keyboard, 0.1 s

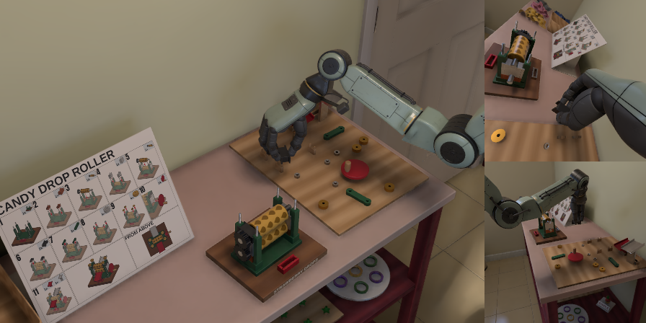R 105 1211 1430, -1 100 0, -96 -1 -27, 18, tips 20 37 148, 27 74 150, 5 74 150, -17 70 145. Base. Camera 1358, 0 66 75, 100 0 0

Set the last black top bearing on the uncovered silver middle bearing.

> d1 r10 s21 q4 x15 thumb 0 1 -1
